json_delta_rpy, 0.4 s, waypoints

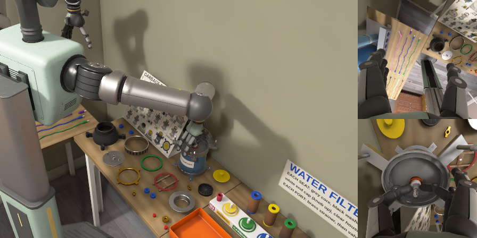R 482 -441 145, 1 2 -100, -94 34 -1, 15, tips 0 -20 130, 23 78 145, 0 12 131, -23 78 145. L 476 236 473, 0 0 -100, 0 -100 0, 126, tips 0 76 145, 23 -74 147, 0 -74 147, -23 -74 147. Base. Camera -635 -915 1201, 71 36 -60, 50 -86 7

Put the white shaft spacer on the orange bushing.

{"right": {"position": {"x": 0.1, "y": -0.4, "z": -1.0}, "rotation": {"roll": -0.2, "pitch": 0.6, "yaw": -0.6}, "grip": 0.15, "thumb": {"thumb_x": 0.0, "thumb_y": -2.2, "thumb_z": 0.1}, "index": {"index_x": 0.0, "index_y": 0.8, "index_z": -0.1}, "middle": {"middle_x": 0.0, "middle_y": 2.2, "middle_z": 0.2}, "ring": {"ring_x": 0.0, "ring_y": -0.2, "ring_z": 0.1}}, "left": {"position": {"x": 0.0, "y": -0.6, "z": 0.0}, "rotation": {"roll": 0.4, "pitch": -0.1, "yaw": 0.0}}, "base": {"forward": 0.2, "left": 0.5, "turn_left": 0.0}}
